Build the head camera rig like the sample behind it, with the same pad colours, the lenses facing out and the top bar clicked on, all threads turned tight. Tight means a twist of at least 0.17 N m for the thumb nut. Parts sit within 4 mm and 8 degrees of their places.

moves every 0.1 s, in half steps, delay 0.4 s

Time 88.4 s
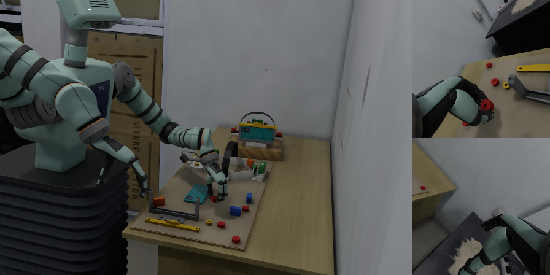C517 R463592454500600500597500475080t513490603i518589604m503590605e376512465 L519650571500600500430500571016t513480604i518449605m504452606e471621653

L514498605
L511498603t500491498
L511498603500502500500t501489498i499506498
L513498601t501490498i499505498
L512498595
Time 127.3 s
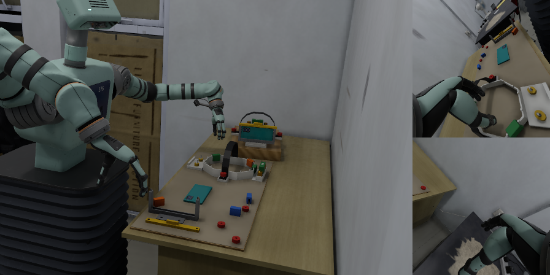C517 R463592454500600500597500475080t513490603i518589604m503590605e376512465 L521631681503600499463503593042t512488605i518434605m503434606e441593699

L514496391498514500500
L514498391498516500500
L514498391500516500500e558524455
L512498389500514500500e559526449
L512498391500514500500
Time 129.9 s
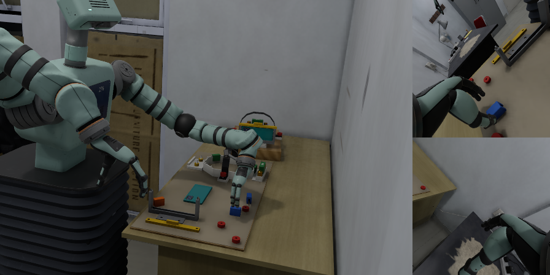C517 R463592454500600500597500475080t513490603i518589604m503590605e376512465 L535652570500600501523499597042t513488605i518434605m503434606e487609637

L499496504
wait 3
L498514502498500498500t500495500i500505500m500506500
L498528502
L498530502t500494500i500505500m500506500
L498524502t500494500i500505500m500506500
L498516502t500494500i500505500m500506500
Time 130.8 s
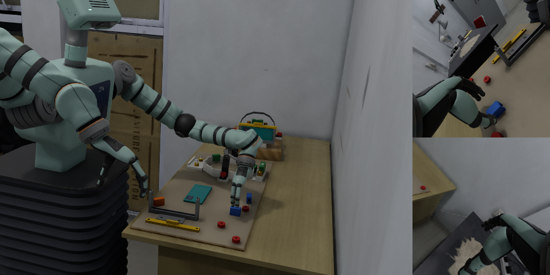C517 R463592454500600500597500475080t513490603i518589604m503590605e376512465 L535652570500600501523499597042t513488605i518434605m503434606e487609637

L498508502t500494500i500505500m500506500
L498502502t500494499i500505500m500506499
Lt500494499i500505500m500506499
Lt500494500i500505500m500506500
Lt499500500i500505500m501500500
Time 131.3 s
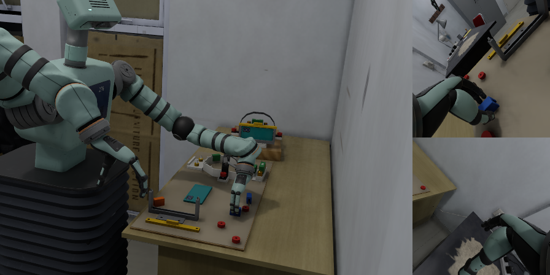C517 R463592454500600500597500475080t513490603i518589604m503590605e376512465 L535659570500600500523500597027t513481605i518441605m503442606e485612635

Lt500499500i500501500m500501500
Lt500493498i500504499m500502499
Lt501487496i499506498m500504498
Lt501485495i499508497m500505498
hold
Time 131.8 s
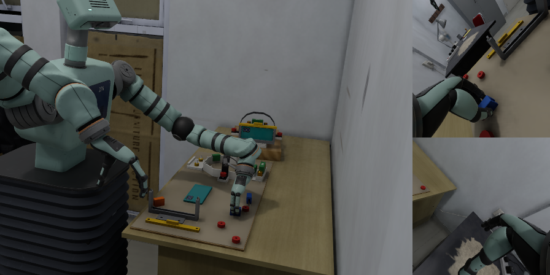C517 R463592454500600500597500475080t513490603i518589604m503590605e376512465 L535660571500600500523500597014t513475605i518448606m503449606e485612635

Lt501486496i500509497m500506498
L498494502
L499480504500498500500
L499464508500494500500
L501448520500488500500
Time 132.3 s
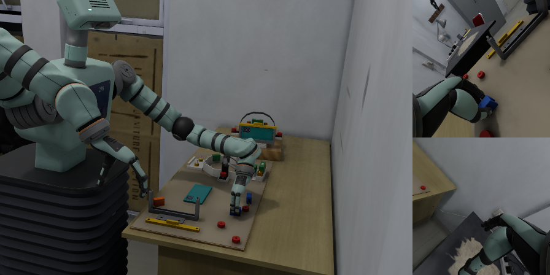C517 R463592454500600500597500475080t513490603i518589604m503590605e376512465 L536660571500600500523500597012t513473604i517448605m503449605e485612635

L503438536500482500500
L509446563498480500500
L515464587498478500500
L517482601500478500500
L518494605500478500500
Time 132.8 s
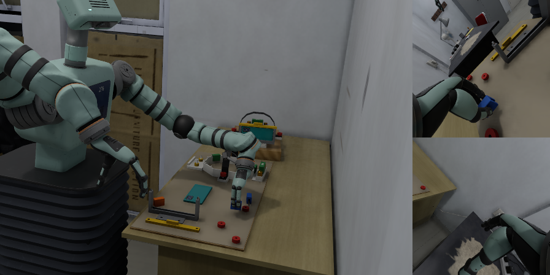C517 R463592454500600500597500475080t513490603i518589604m503590605e376512465 L536653572500600500518500598012t513474605i518448605m503449606e485610639

L518498605500478500500
L518498605500478500500e473496551
L518496605500478500500e474496544
L518496605500480500500
L518498605502480500500
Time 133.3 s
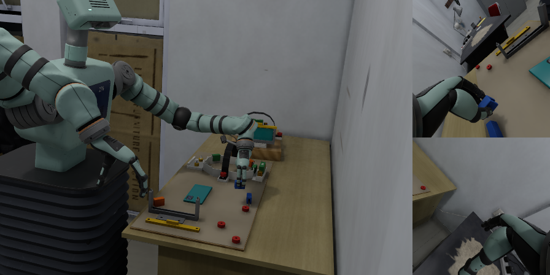C517 R463592454500600500597500475080t513490603i518589604m503590605e376512465 L540645595501600500498500600012t513474605i518448605m503449606e481608658

L517498601502478500500
L514498595500478500500
L513498585500478500500
L513496571502478500500
L509500559502480500500
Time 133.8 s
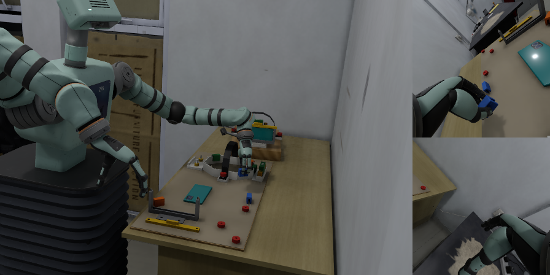C517 R463592454500600500597500475080t513490603i518589604m503590605e376512465 L545645621501600499479501598012t513474605i518449605m503449606e474605671

L506508538500486500500
L503516518
L499512506
L498502500502500498500
hold
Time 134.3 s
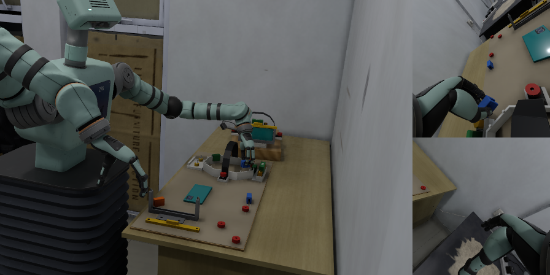C517 R463592454500600500597500475080t513490603i518589604m503590605e376512465 L549646646500600500458501591012t513474605i518449605m503449606e470603678

L498496500m501507497
hold
hold
hold
hold
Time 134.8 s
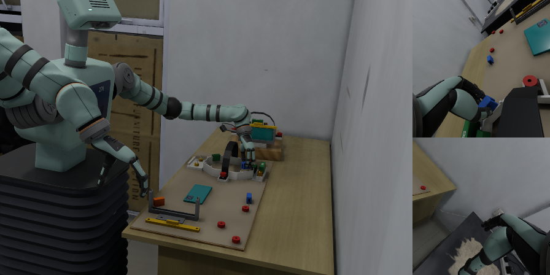C517 R463592454500600500597500475080t513490603i518589604m503590605e376512465 L550648648501600500456501590012t513474605i518449605m503449606e469603678

hold
L498496498
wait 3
L496498499500504500500
L496498499498508500500
L498498500498510498500
L498500500500510498500
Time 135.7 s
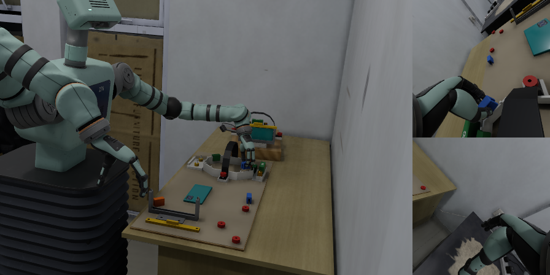C517 R463592454500600500597500475080t513490603i518589604m503590605e376512465 L550648648501600500456500590012t513474605i518449605m503450606e469603678

L498504500
L498506498500502500500
L498514500
L498522500
L498524500
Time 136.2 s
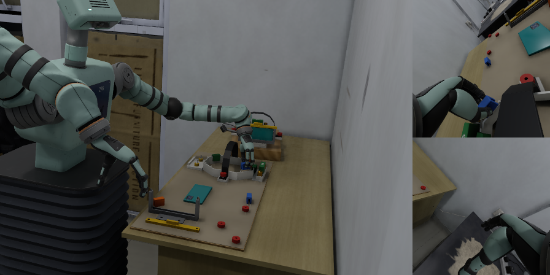C517 R463592454500600500597500475080t513490603i518589604m503590605e376512465 L550649648502600499462502592012t513474605i518449605m503450606e470604677

L498522500
L498514500
L498506498
L498502498
hold
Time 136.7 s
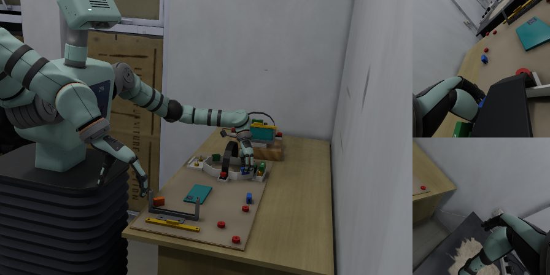C517 R463592454500600500597500475080t513490603i518589604m503590605e376512465 L550654648501600499463502593012t513474605i518449605m503450606e471606675

hold
hold
L498498500t501493498i499504499m500503499
Lt499500500i500500501m500501500
Lt500501500i500499500m500499500
Lt500501500i500498500m500498500
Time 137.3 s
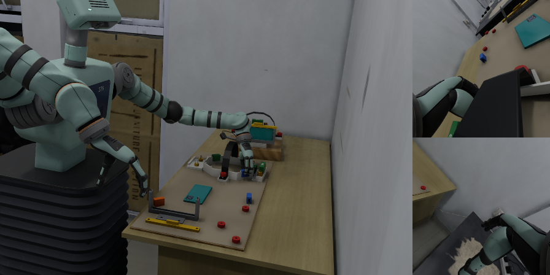C517 R463592454500600500597500475080t513490603i518589604m503590605e376512465 L550657648502600499463502593012t513474605i518449605m503450605e471607674

L498498502t500502500m500497500
L498494500t500502500i500497500m500497500
L497478496t500508500i500492500m500491500
L497460490500498500500t500512500i500487500m500487500
L494448471500492500500t500513500i500486500m500485500
L492446447500488500500
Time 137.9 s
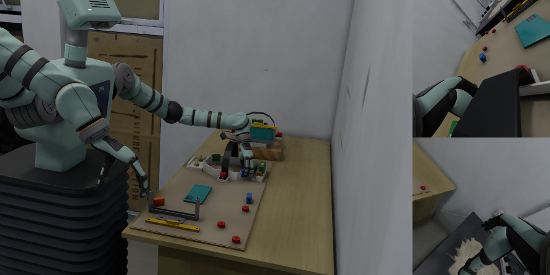C517 R463592454500600500597500475080t513490603i518589604m503590605e376512465 L550657648501600499463501593017t513476605i518447606m503448606e471607674

L488462419500486500500
L485480399500484500500
L484492391498484500500
L484496391498486500500
L483496389498486500500e518524459
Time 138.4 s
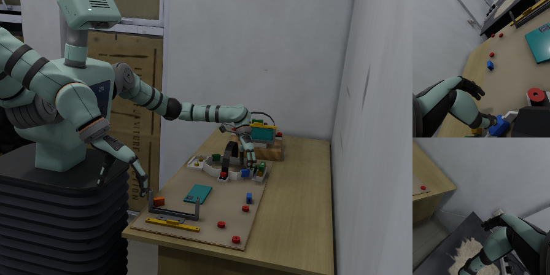C517 R463592454500600500597500475080t513490603i518589604m503590605e376512465 L549646639502600500456501590047t513490605i518431606m503431606e469604677

L485496389498486500500e521526450
L485496389498484500500e522524444
L484496391500484500500
L484496391500486500500
L484498391498486500500
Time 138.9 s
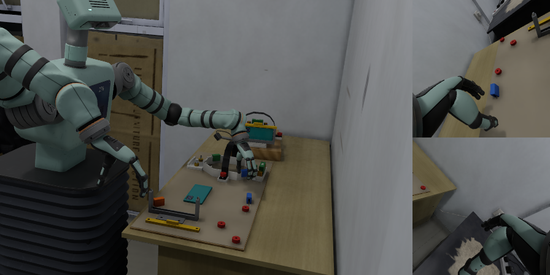C517 R463592454500600500597500475080t513490603i518589604m503590605e376512465 L545645609501600500444501583049t513491605i518430606m503430606e472608671

L483498389498484500500
L484496391500484500500
L484496391500486500500
L484496391498486500500
L484496391498486500500
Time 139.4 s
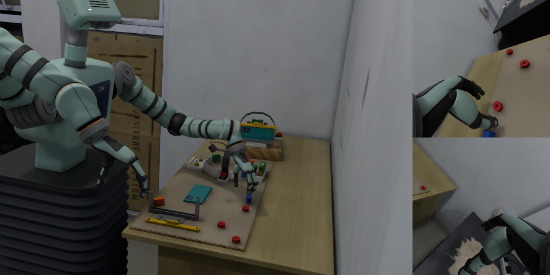C517 R463592454500600500597500475080t513490603i518589604m503590605e376512465 L541645579500600500432500574049t513492605i518430606m503430606e479613654

L484498393500484498500
L485502401500484498500
L487506411500486500500e500482417
L490520431498486500500e503478437
L493534453498486500500e497486452
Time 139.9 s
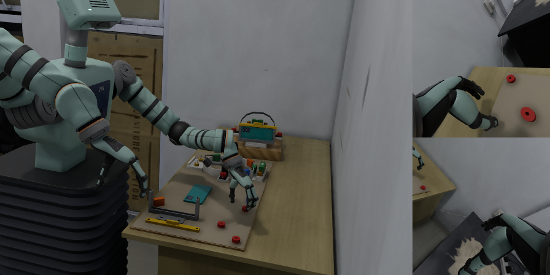C517 R463592454500600500597500475080t513490603i518589604m503590605e376512465 L537645551499600500424500564049t513492605i518430606m503430606e483615629

L494534475498490500500
L496528488500492498500
L497516496500496498500
L498502500
hold
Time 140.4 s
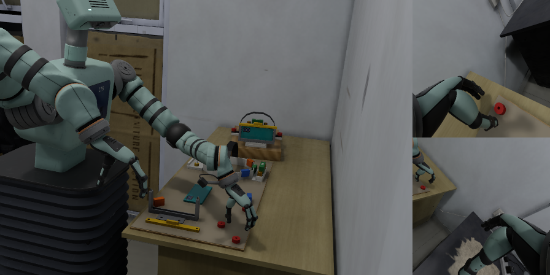C517 R463592454500600500597500475080t513490603i518589604m503590605e376512465 L534651528499600500415499552049t513492605i518430606m503430606e483611609

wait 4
L499496504
hold
L499496504
hold
hold
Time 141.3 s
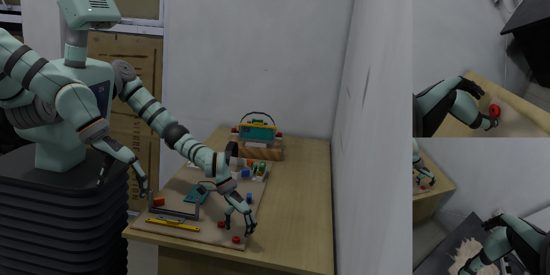C517 R463592454500600500597500475080t513490603i518589604m503590605e376512465 L534655527500600500413500550049t513492605i518430606m503430606e481611606

L498512502t500498500i500502500m500503500
L501528504t500496500i500504500m500505500
L501530504m500506500
L498524502t500496500i500505500m500506500
L496516503t500496500i500506500m500506500
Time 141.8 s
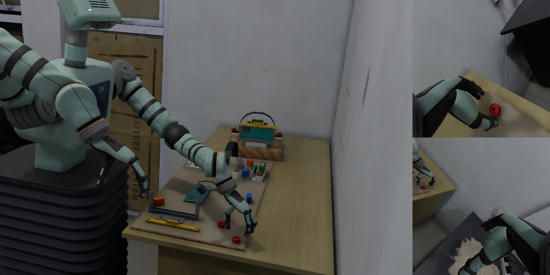C517 R463592454500600500597500475080t513490603i518589604m503590605e376512465 L534655527500600500413500550049t513491605i518430606m503430606e481611607

L499508504t500496500i500506500m500506500
L498502502t500496499i500507499m500506499
Lt499495499i500507499m500506499
Lt499495500i500506500m500506500
Li500504500m500505500
